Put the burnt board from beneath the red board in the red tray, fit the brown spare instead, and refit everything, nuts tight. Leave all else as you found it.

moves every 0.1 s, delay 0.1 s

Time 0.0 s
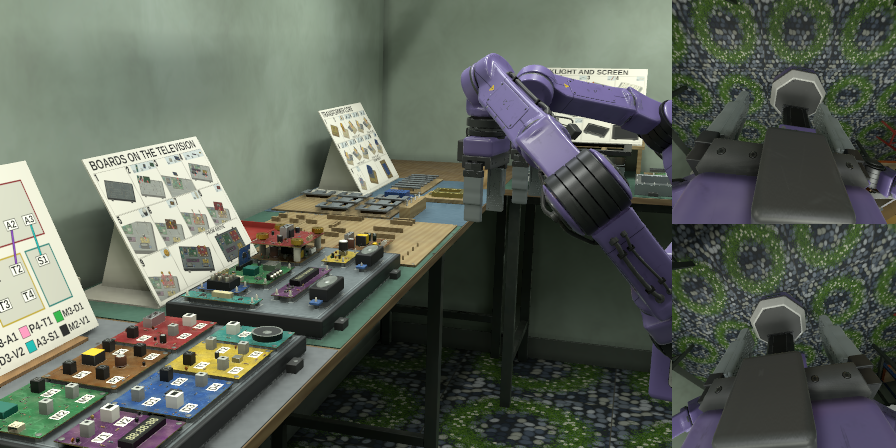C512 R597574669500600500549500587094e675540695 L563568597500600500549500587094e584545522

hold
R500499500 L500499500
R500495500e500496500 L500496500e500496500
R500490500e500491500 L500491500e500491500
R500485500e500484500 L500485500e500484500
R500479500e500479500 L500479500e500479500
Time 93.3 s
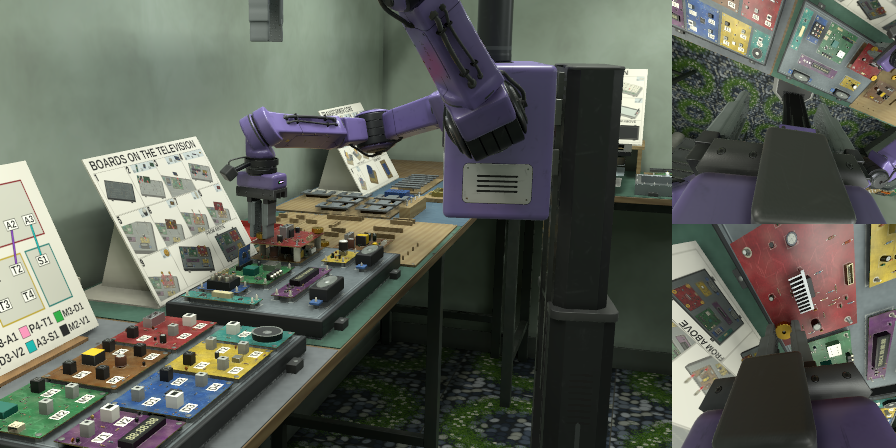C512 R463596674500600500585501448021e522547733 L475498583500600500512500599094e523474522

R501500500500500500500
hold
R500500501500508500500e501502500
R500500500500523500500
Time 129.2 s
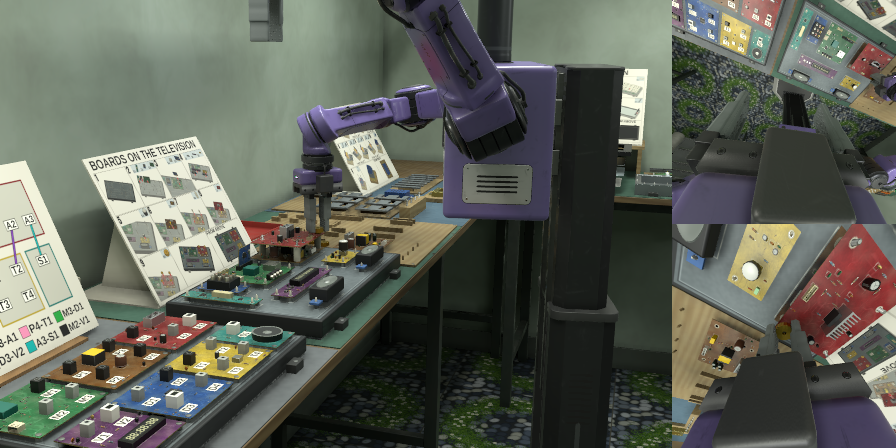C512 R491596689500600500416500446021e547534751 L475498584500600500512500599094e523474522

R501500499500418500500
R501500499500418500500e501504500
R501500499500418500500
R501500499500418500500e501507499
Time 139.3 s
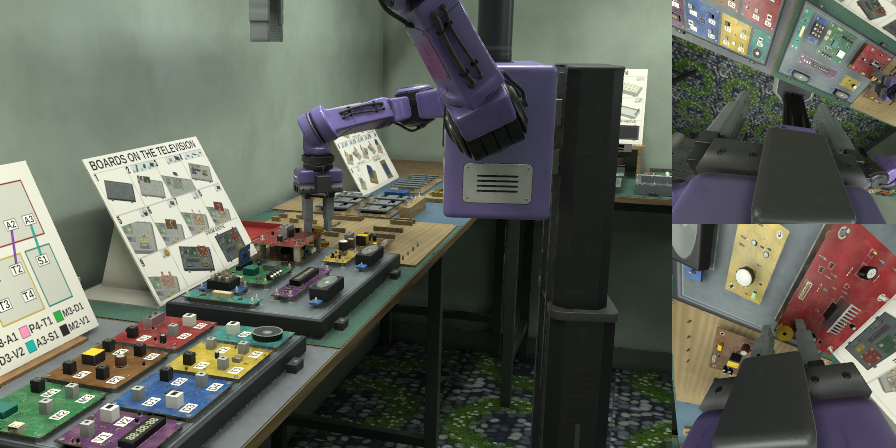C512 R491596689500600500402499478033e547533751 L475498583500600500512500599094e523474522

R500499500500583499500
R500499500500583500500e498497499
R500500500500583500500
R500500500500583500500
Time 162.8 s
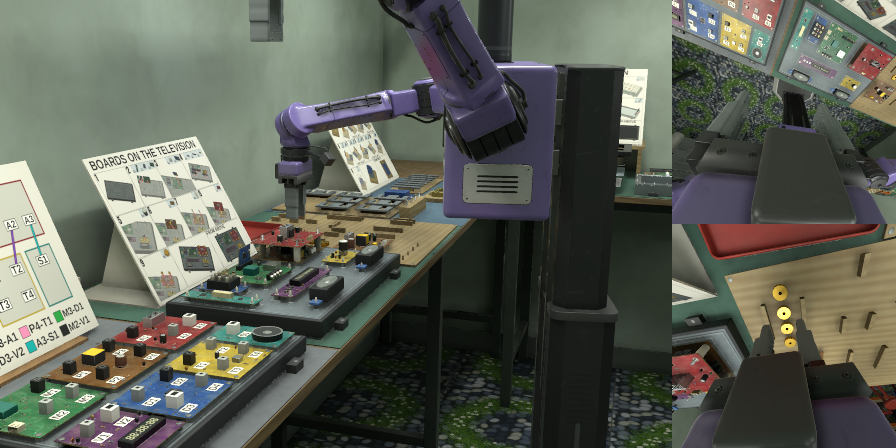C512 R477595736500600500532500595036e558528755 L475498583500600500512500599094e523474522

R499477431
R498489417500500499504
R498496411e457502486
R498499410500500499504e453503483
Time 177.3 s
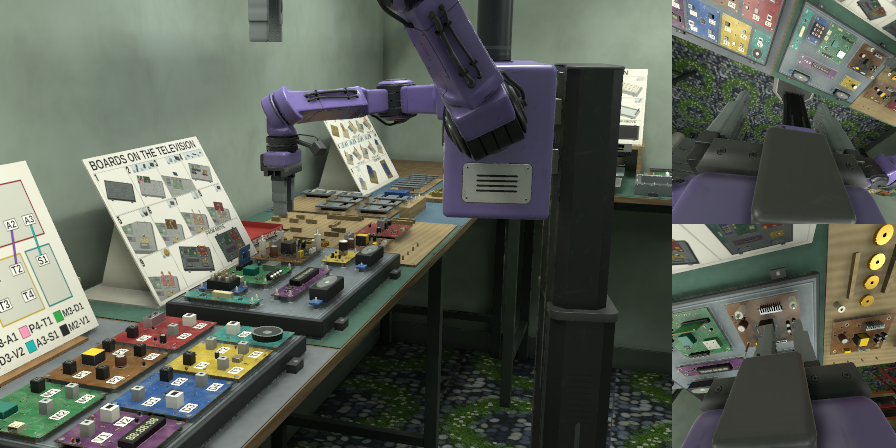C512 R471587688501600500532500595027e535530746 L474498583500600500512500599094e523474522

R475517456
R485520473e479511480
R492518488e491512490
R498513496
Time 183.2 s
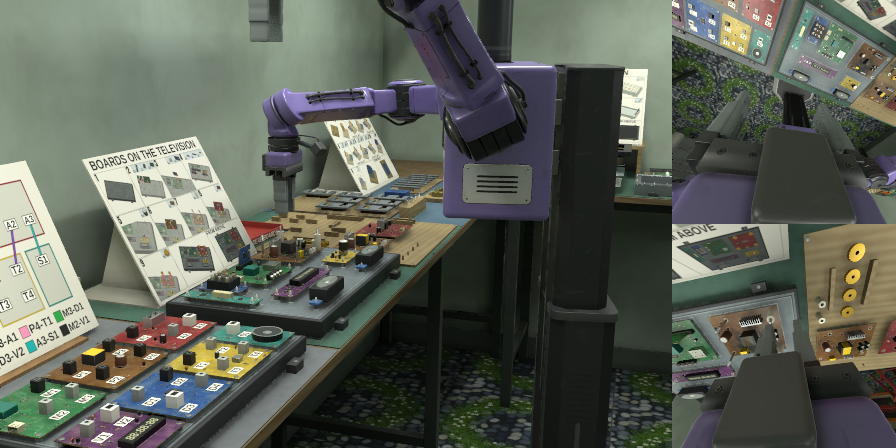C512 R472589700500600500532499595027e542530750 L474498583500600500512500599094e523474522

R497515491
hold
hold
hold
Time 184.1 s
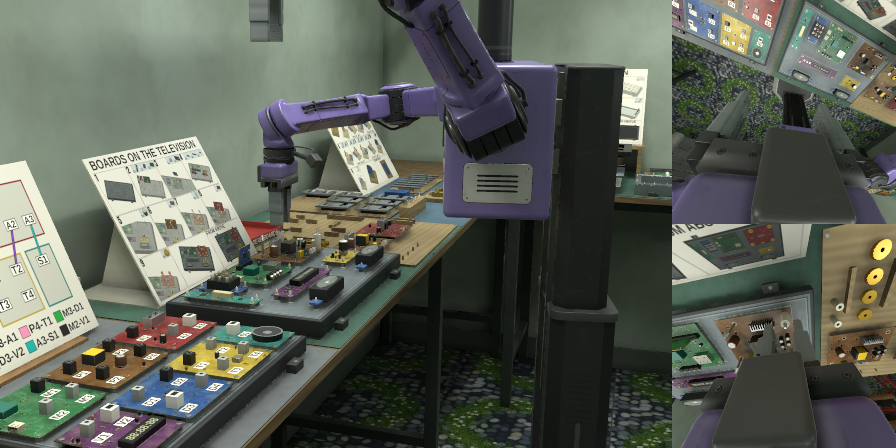C512 R470593696500600500532500595027e537532747 L475498583500600500512500599094e523474522

R501520501
R500521500
R500515501
R500509500500500500473
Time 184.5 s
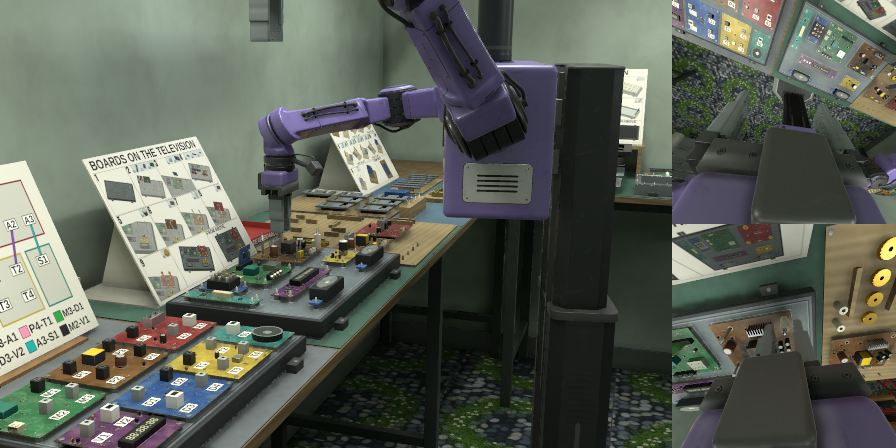C512 R471598696500600500532500595027e537534747 L475498583500600500512500599094e523474522

hold
hold
hold
R500500500
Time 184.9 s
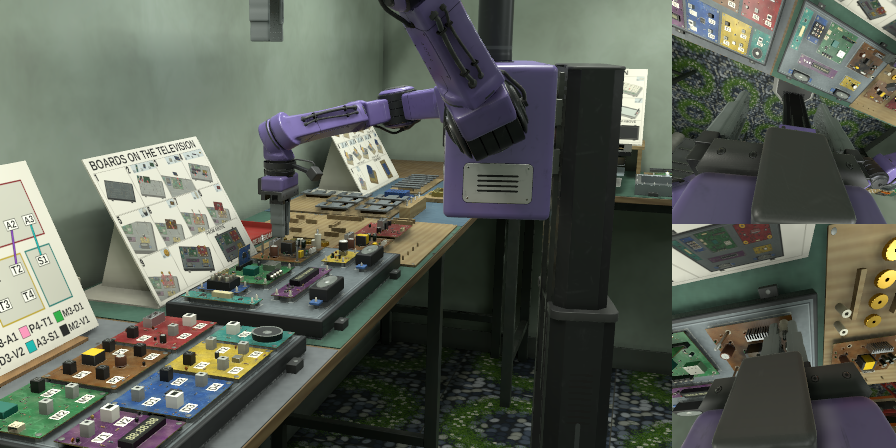C512 R471600696500600500532500595013e537534747 L475498583500600500512500599094e523474522

R500494500
R500485500
R500471500e503492503
R500462502e503490503
R498459511
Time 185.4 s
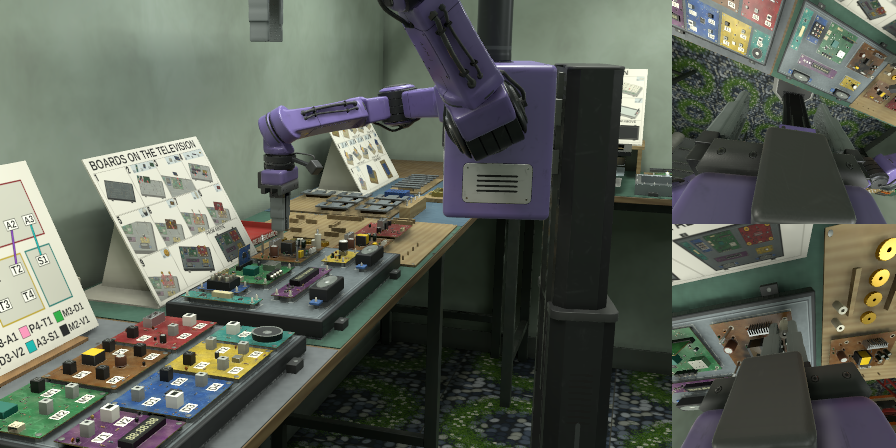C512 R471595696500600500532500595013e537533747 L474498583500600500512500599094e523474522

R495465524
R488478545
R484494561
R483511567
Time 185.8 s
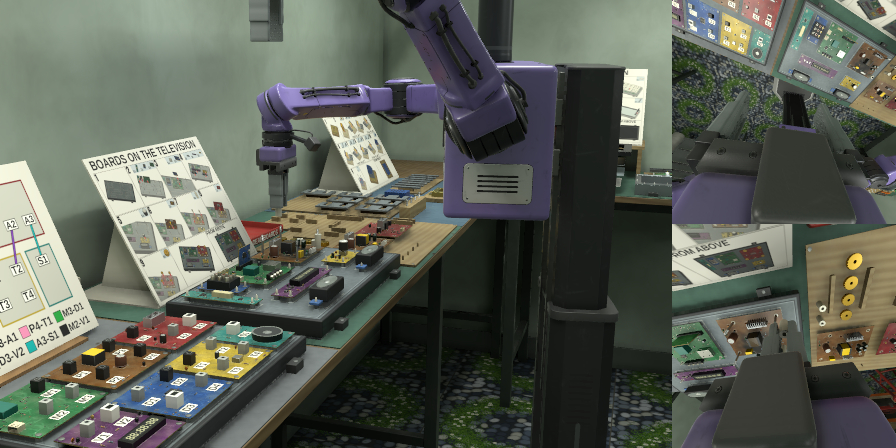C512 R469585704500600500532500595013e539529749 L475498583500600500512500599094e523474522

R484525563e510509504
R489538546e507513502
R493547528e504516500
R497551513e500516498
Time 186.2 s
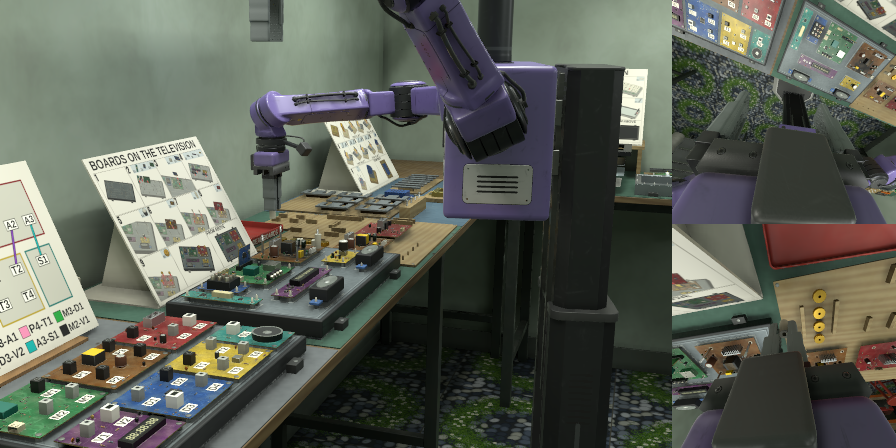C512 R464593723501600500532500595013e543531750 L475498584500600500512500599094e523474522

R499549505e498516497
R500540501
R500529499
R501517499
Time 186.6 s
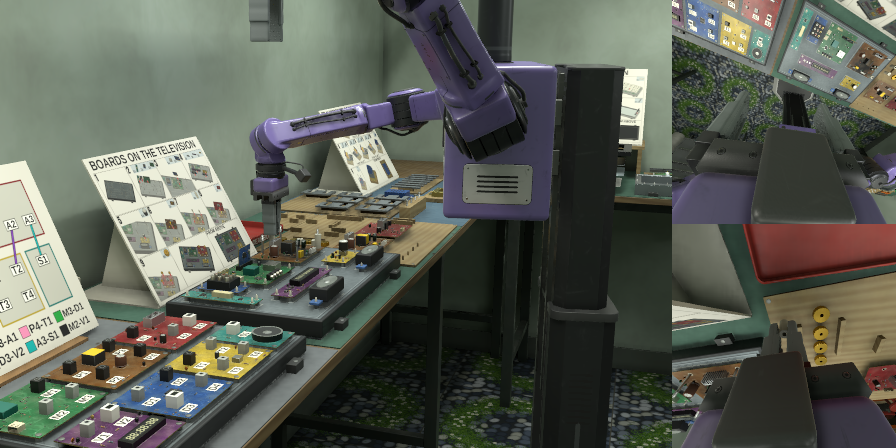C512 R464607725500600500532500595013e542536749 L475498583500600500512500599094e523474522

hold
hold
hold
R500501500
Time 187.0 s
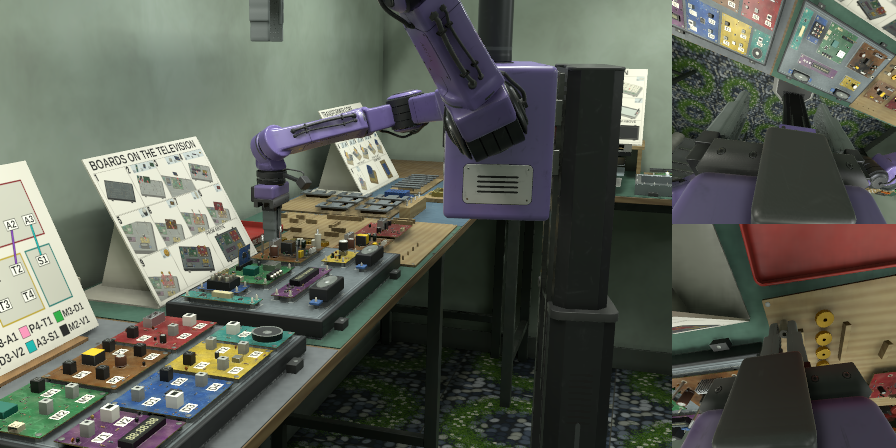C512 R464610725500600500532500595013e542537749 L475497583500600500512500599094e523474522

hold
R500501500500500500514
hold
hold
hold
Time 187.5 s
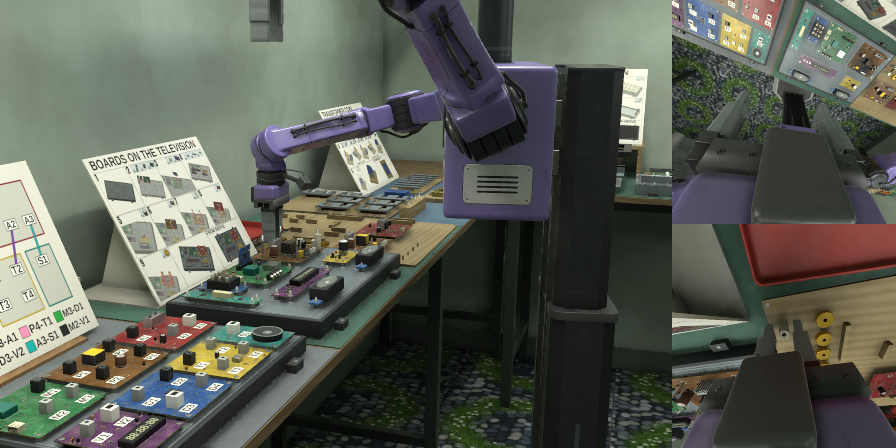C512 R464610725500600500532500595027e542537749 L475498583500600500512500599094e523474522

R500495500
R500487500
R500473500
R500457500
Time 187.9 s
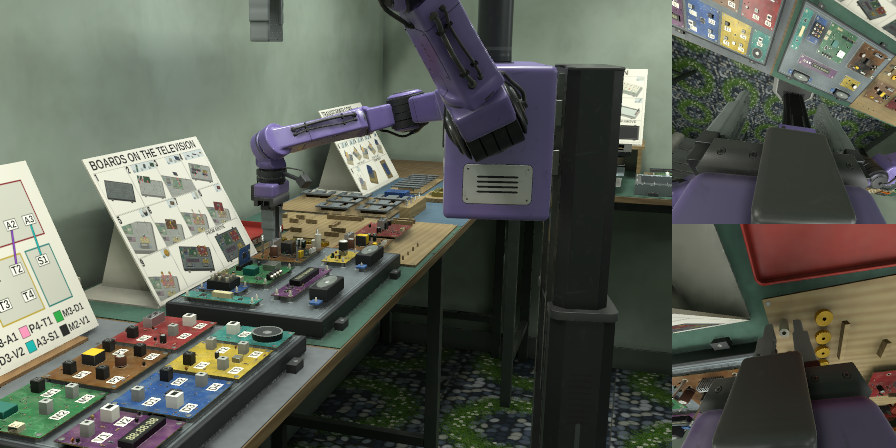C512 R464608725500600500532500595027e542536749 L475498583500600500512500599094e523474522

R503446495
R510442487e508484505
R522452472e512487506
R536469454e514493506
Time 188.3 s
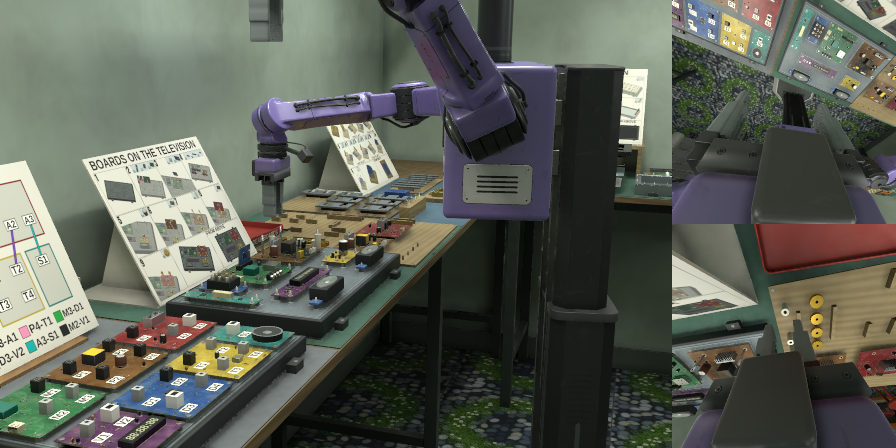C512 R465592723499600500532500595027e544532750 L475498583500600500512500599094e523474522

R548486439
R555495430
R555502432
R550508438499500499500
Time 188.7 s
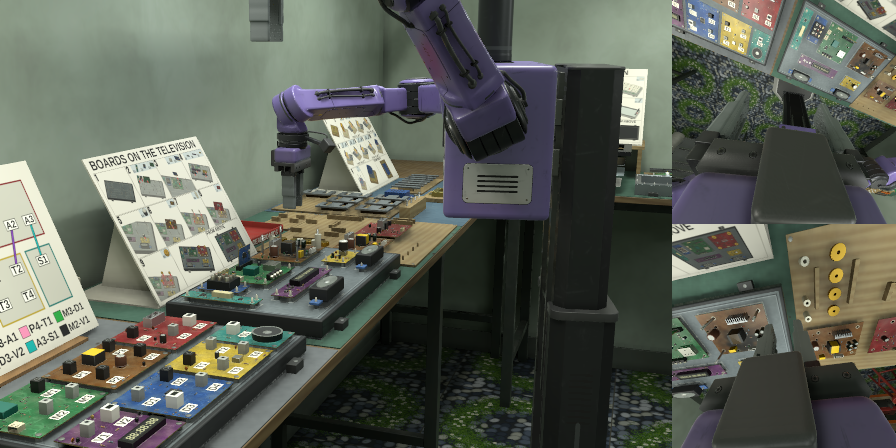C512 R479587705499600501532500595027e548529752 L475498583500600500512500599094e523474522

R539516452
R525521469
R513520484
R506514493
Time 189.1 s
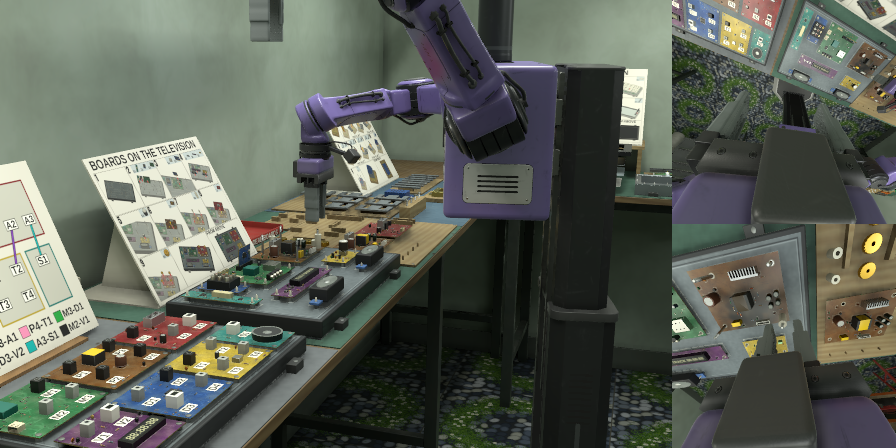C512 R490591690499600500532500595027e547530752 L475498583500600500512500599094e523474522

hold
hold
hold
hold
hold
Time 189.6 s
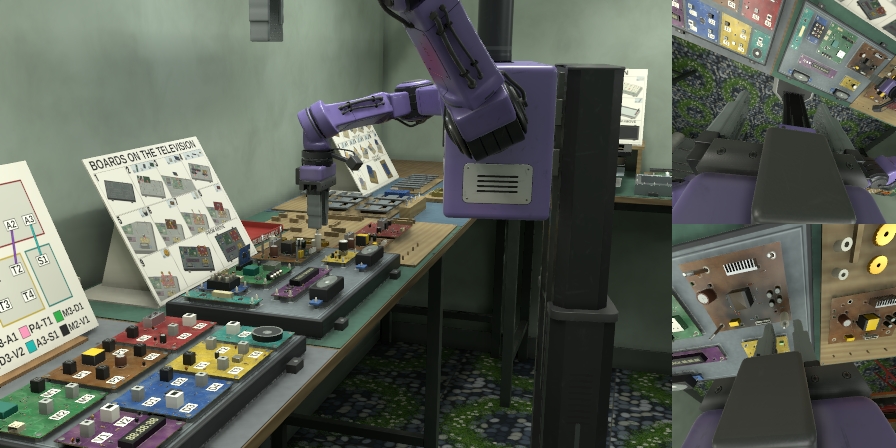C512 R491594689500600500532500595027e547531752 L475498583500600500512500599094e523474522

hold
R500507501
R500514500e500509499
R500519500e500511499
R500520500e499508499
R500515500e499505499
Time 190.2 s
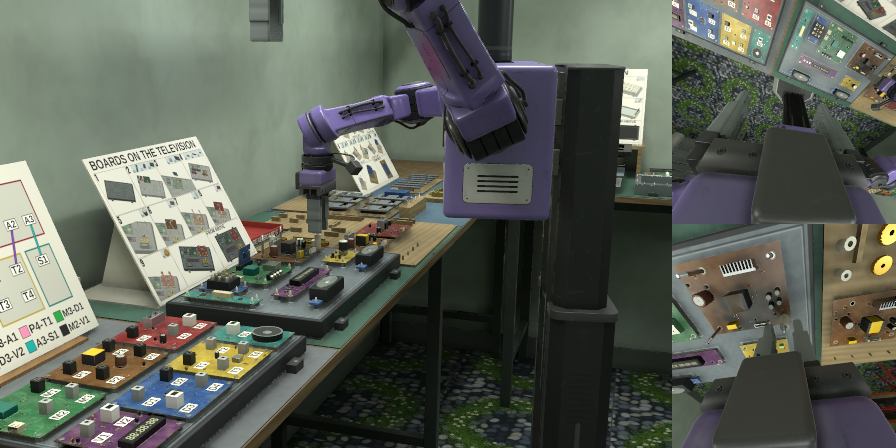C512 R491597689500600500532500595027e547533751 L475497583500600500512500599094e523474522

R500509500500500500473
R500503500
hold
hold
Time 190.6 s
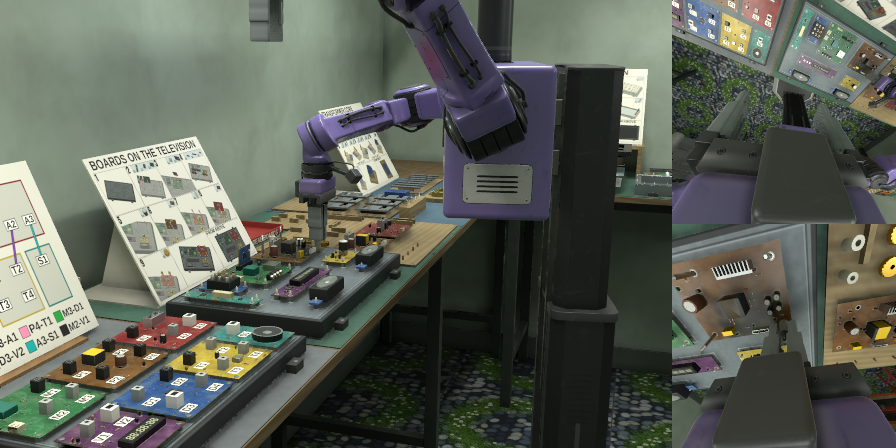C512 R491600689500600500532500595013e547534751 L475497583500600500512500599094e523474522

R500499500
R500492500
R500482500
R500468500
R499459502
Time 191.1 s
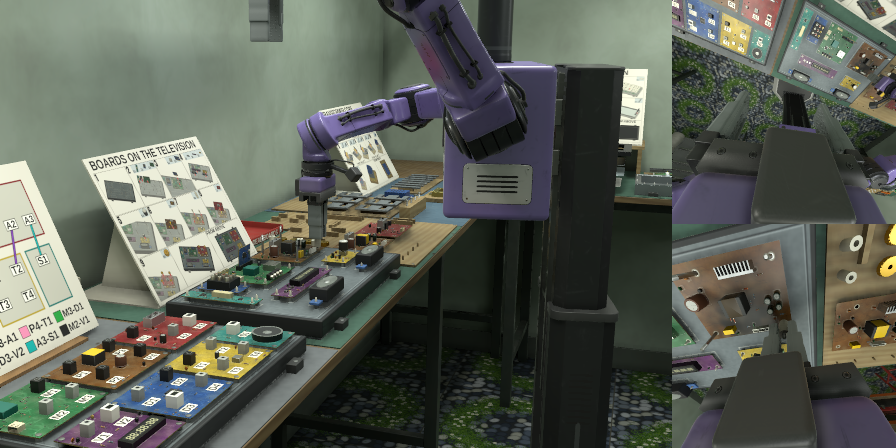C512 R491599689500600500532500595013e547533751 L475498583500600500512500599094e523474522

R492460514
R482468530
R470482550
R461495564e510500503
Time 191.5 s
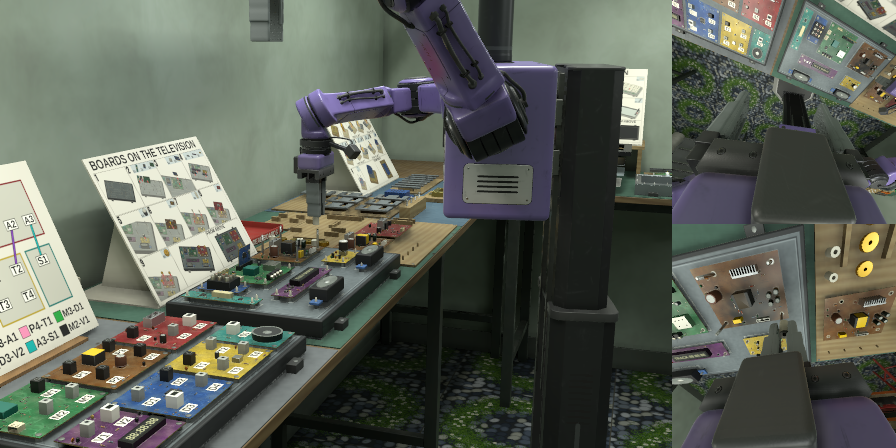C512 R489587692500600500532500595013e548529752 L475498583500600500512500599094e523474522

R458507571e507504502
R459518569e501507500
R469532554e496509498
R479545536e494513497
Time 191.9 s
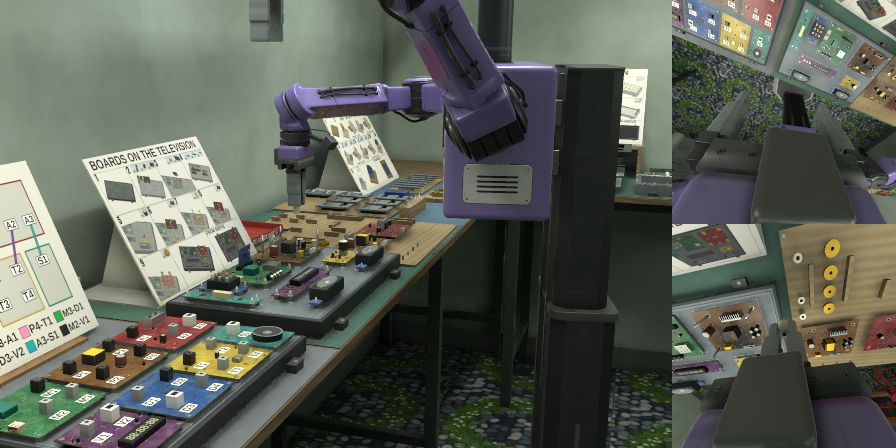C512 R477587713501600499532501595013e551529753 L475497584500600500512500599094e523474522

R490554518e495516497
R496555507
R499545502
R500533500
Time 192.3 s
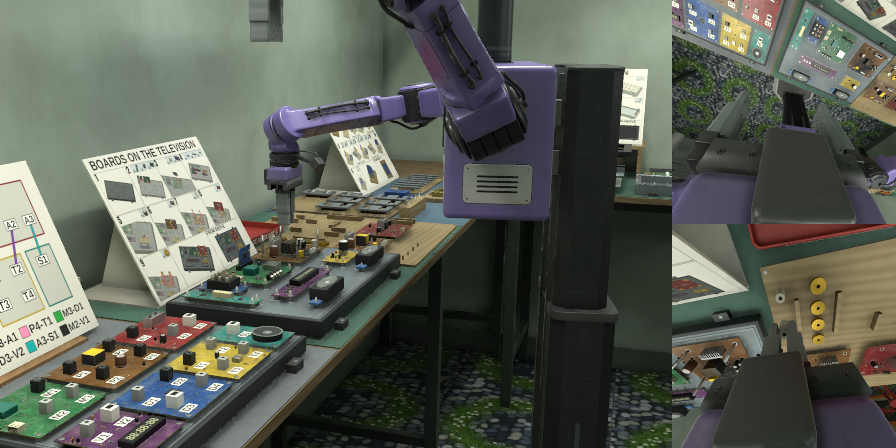C512 R472601722501600500532500595013e549533752 L475498583500600500512500599094e523474522

R501520499
hold
hold
hold
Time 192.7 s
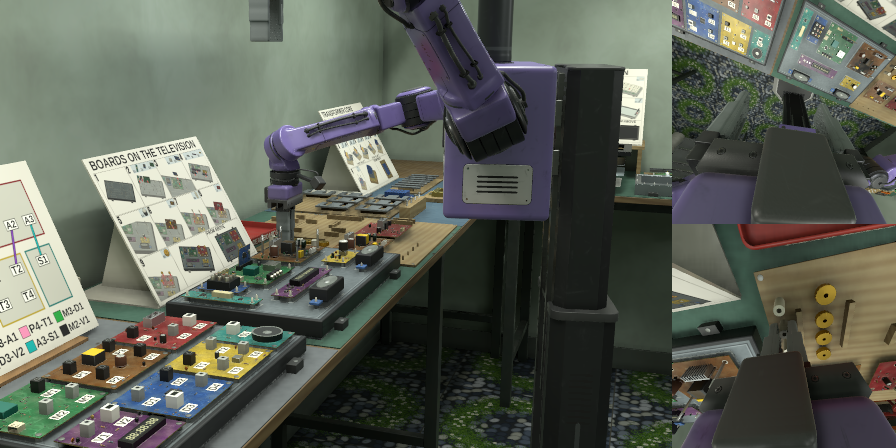C512 R472610722500600500532500595013e548535752 L475498583500600500512500599094e523474522

hold
R500500500500500500514
hold
hold
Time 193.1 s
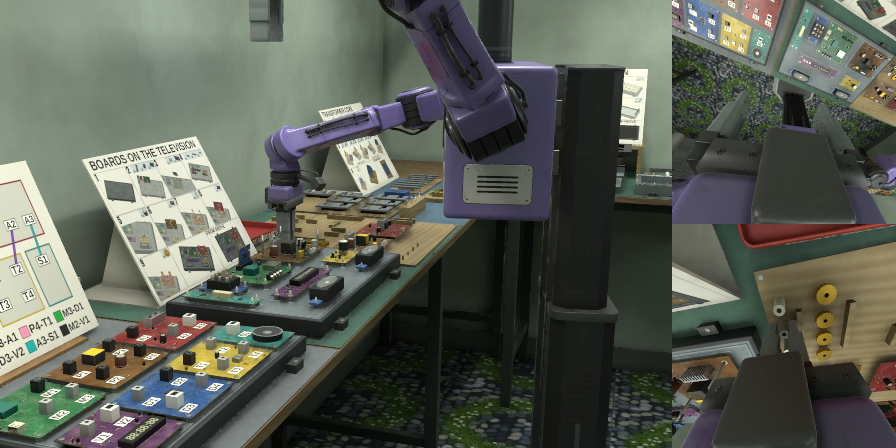C512 R472610722500600500532500595027e548535752 L475498583500600500512500599094e523474522

R500500500
R500498500
R500492500
R500481500
R500466500
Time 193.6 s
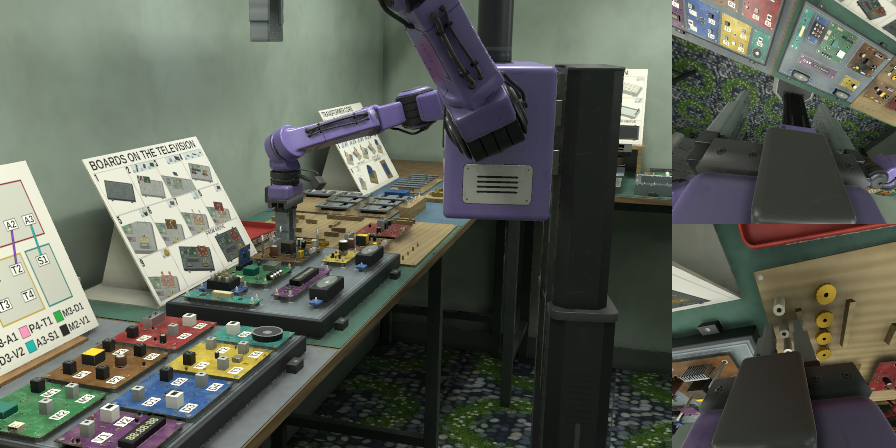C512 R472609722500600500532500595027e548535752 L475498583500600500512500599094e523474522

R500452499
R501444491
R502444480500500500506e498489500
R505459457
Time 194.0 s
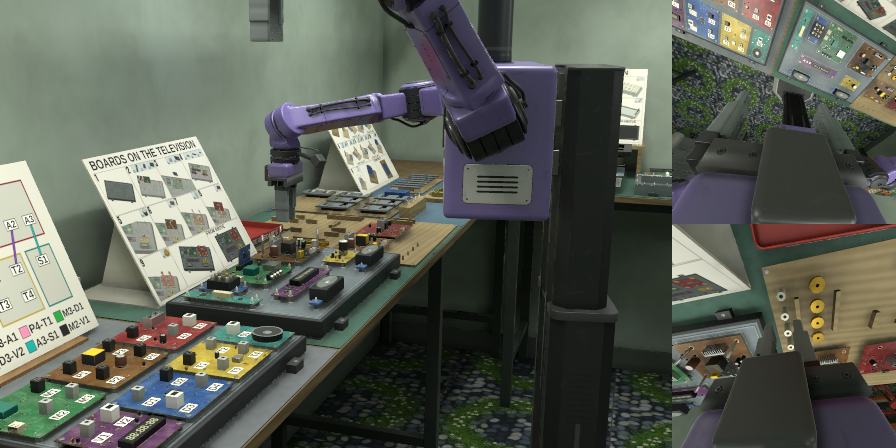C512 R472595721499600500532500595028e549531752 L475498583500600500512500599094e523474522

R507477435500500499504
R509491419
R509498413500500499503e460503482
R509504419e459504479
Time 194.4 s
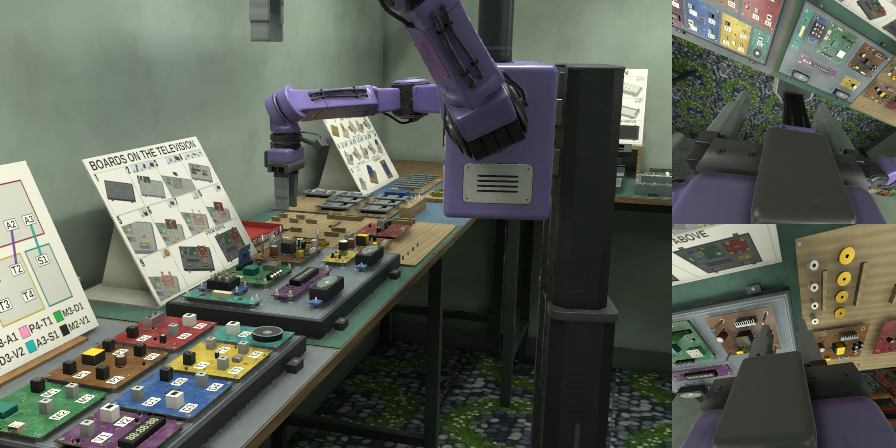C512 R474587702500600500532500595040e544529751 L475497583500600500512500599094e523474522

R508509430e462507478
R506516452e474507484
R504518473e485509489
R502515489
